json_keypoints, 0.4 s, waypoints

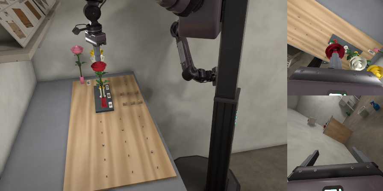R -102 -291 883, -82 -55 -18, -21 57 -79, 110. L 447 303 1150, 0 0 -100, 86 -51 0, 0. Base. Camera -217 1272 1552, 37 -81 -46, -92 -40 -4
{"right": {"points": [-3.6, -225.1, 904.5, -88.2, -327.9, 934.8, -115.8, -253.3, 832.0]}, "left": {"points": [446.9, 303.9, 1270.3, 455.5, 298.3, 1150.4, 438.3, 308.5, 1150.3]}, "base": [0.0, 0.0, 0.000]}

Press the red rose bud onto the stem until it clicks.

{"right": {"points": [-3.5, -224.2, 905.0, -88.1, -327.0, 935.4, -115.7, -252.4, 832.6]}, "left": {"points": [447.2, 297.6, 1287.4, 472.3, 280.7, 1167.5, 421.9, 313.2, 1167.4]}, "base": [0.0, -0.1, 0.000]}
